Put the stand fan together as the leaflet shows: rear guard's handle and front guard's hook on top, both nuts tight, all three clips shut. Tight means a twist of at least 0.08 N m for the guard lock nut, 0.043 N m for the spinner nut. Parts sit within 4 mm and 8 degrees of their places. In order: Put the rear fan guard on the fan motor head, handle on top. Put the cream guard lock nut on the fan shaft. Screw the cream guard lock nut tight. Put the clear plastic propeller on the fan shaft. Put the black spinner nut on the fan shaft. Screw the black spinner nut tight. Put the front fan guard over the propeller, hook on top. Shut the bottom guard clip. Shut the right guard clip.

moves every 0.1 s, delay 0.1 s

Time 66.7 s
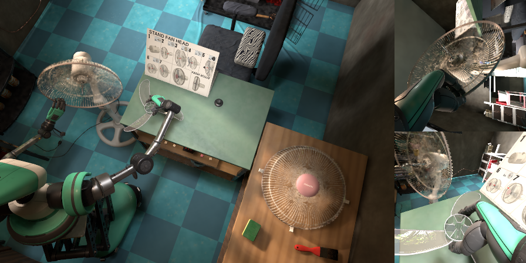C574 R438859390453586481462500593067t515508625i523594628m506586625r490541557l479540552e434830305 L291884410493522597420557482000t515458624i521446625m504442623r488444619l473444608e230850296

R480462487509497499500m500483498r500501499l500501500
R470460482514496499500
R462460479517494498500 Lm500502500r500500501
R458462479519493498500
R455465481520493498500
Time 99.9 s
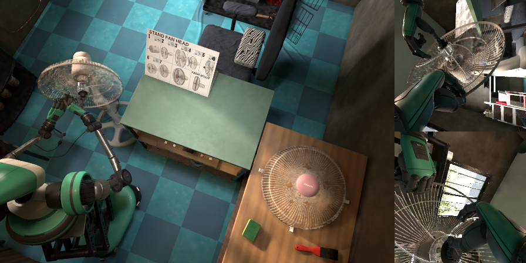C574 R327848404482514597412453491043t523520624i524577626m506578626r490540566l479539559e398869289 L292884409493522597420557482000t515459624i521447625m504442623r488444619l473444608e230851296

R519496505500500500500t492495500
R518505504t496493500
R515511502t499494500
R509515499t501495500
R502517498t503497500
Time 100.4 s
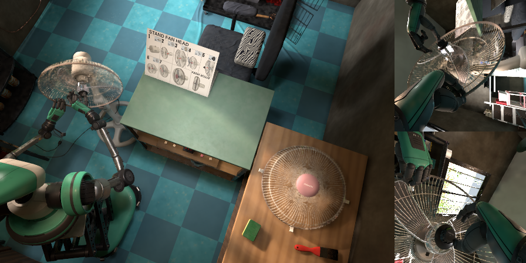C574 R336847406482513598412453491045t510517624i524577626m506578626r490540566l479539559e401868289 L291884410493522597420557481000t515459624i521447625m504442623r488444619l473444608e230851296

R495515497t504500500
R488511496t504501500
R484505496t504503501
R482497497t503504500
R485488498t502505500
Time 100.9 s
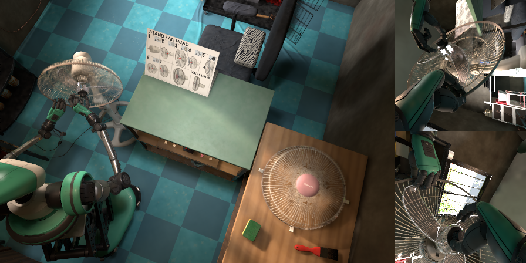C574 R332854404482514597412453490050t515513625i524577626m506578626r490540566l479539559e396871285 L291884410493522597420557481000t515459624i521447625m504442623r488444619l473444608e230851296

R490482500t499507500
R499480502t495506500
R508480504e513492510 Li498519490m500500501r500501500
R515487505t491498500
R519495504t493494500
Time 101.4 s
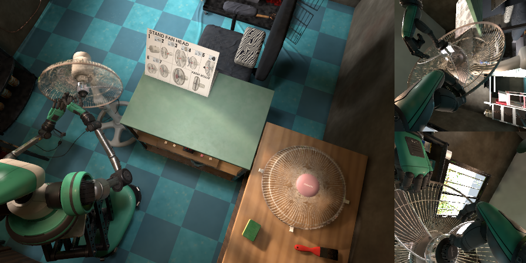C574 R328846404482513598412453491039t519524624i524577626m506578626r490540566l479539559e399868290 L292884409493522597420557482000t515459624i522447625m504442623r488444620l473444608e230851296

R519504503t496492500
R516511502t499492500
R509516500t501493500
R502517499
R494516497t503497500
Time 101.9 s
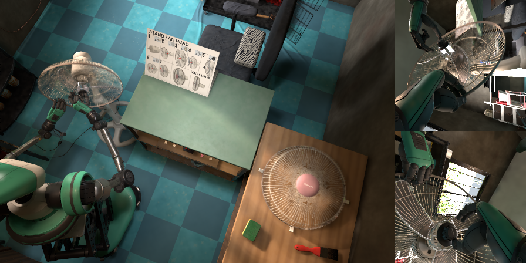C574 R336848406482513598412453490047t511516624i524577626m506578626r490540566l479539559e401868288 L291884410493522597420557481000t515459624i523447625m505442623r488444620l473444608e230851296

R488511497t503500500
R484505497t503502500
R483497497t503504500
R486488498t502506500
R491483500t499507500e515491514
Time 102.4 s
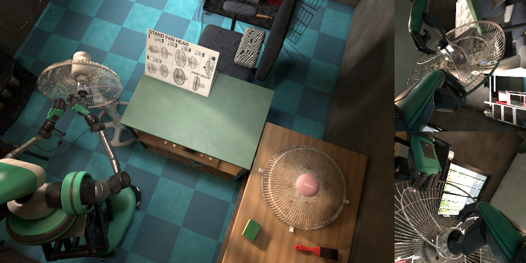C574 R330853404482514597412453491052t517511624i524577626m506578626r490540566l479539559e396871286 L291884410493522597420557481000t515459624i523447625m505442623r488444620l473444608e230851296

R499480502t495508500e516490513
R507480503t491505500e512492509
R515486505t489499500
R518495505t491495500
R519504504t496493500
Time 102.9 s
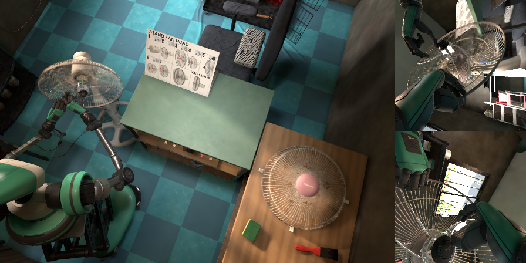C574 R330845405482513598412453491039t515524624i524577626m506578626r490540566l479539559e402867291 L292884409493522597420557482000t515459624i523447625m505442623r488444620l473444608e230851296

R516511502t499493501
R509515500
R503517498t502496501
R500511498t504499500 Lt506470485i497520490
hold
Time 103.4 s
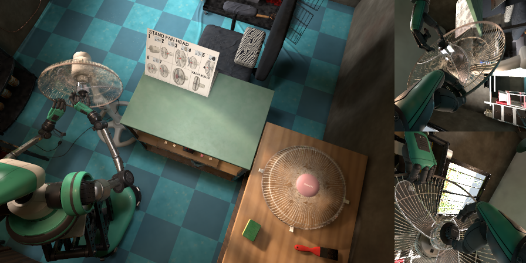C574 R336850405482513597412453490048t511515625i524577626m506578626r490540566l479539559e400869287 L291884410493522597420557481000t515459624i523447625m505442623r488444620l473444608e230851296

R500500500t503502500
Rt502502500 Li500519491m500501500
R499500500
R495504499
R490507497
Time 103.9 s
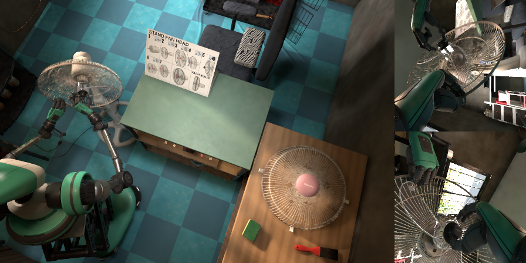C574 R336852405482513598412453490047t514515625i524577626m506578626r490540566l479539559e399870286 L291884410493522597420557481000t515459624i519447625m504442623r488444620l473444608e230851296

R486505496
R484499497t501503500
R485492498e508495509
R488487498t498506499e514492512
R495483500t496506499e514491512
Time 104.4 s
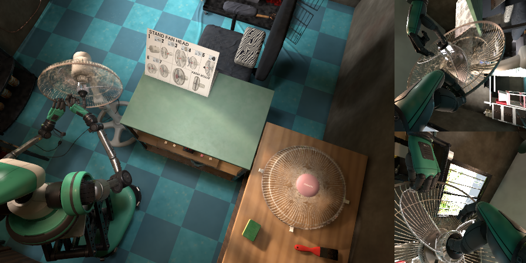C574 R329852404482514597412453491050t520513625i524577626m506578626r490540566l479539559e398870287 L291884410493522597420557481000t515459624i519447625m504442623r488444620l473444608e230851296

R500481501t493508499e511491511
R506481502
R512482503t488510499
R516486504t484511499
R519491504t480510500 Lt505471485r500502499
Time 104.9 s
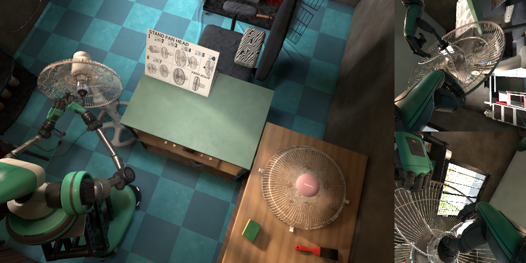C574 R330847405482515597413452491049t535514623i524577626m506578626r490540566l479539559e403867291 L291883410493522597420557482000t515458624i518446625m504442623r488444620l473444608e229851296

R520499503t475506500
R518510503t477495501
R510521503t483488500
R503521501t491488500
R500513499t495491500
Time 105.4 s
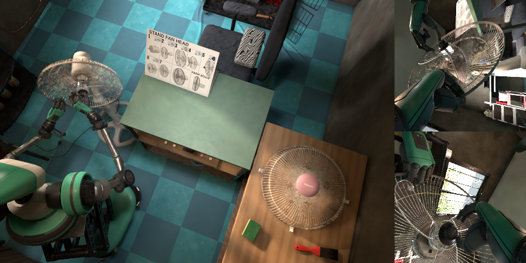C574 R337849406482513598412453490040t503523622i524577626m506578626r490540566l479539559e402868288 L291883410493522597420557481000t514458624i518446625m504442623r487444620l473444608e230851296

Rt509495502
Rt513498502 L500500501
R500501500t512500502
R501501500t506504501i500496500m500497500
R505503502t502505500i500494500m500495500
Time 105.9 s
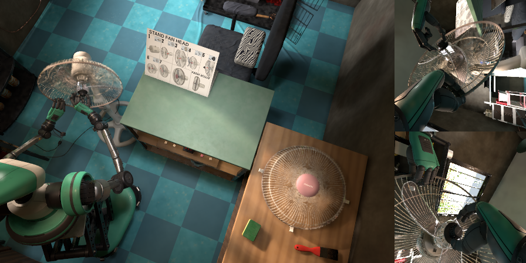C574 R336851405482513597412453490046t514516624i524577626m506578626r490540566l479539559e400869287 L291883410493522597420557481000t514458624i518446625m504442623r487444620l473444608e230851296

R509505504t501506500i500494500m500495500
R507504503t500505500i500494500m500494500
Rt500504500i500494500m500494500
Rt500505500i500499500m500499500
R501501501499501502500t500505500
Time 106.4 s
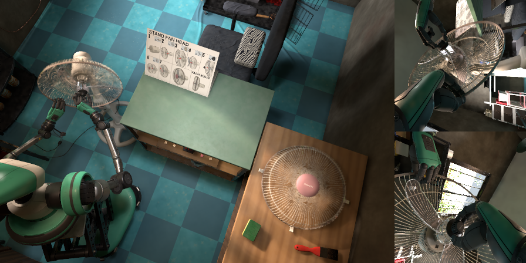C574 R339853406482513597412453490031t515524625i524570626m506571626r490540566l479539559e399870286 L291883410493522597420557481000t514458624i518446625m504442623r487444620l473444608e230851296

R502501501497502512500t500505500i500500499m500501499
R502501501496503523500t500505500
R502501501495505528500t500505500e450513484
R502501500495505530500t500504500
R503500500495505530500t500501500e454504487
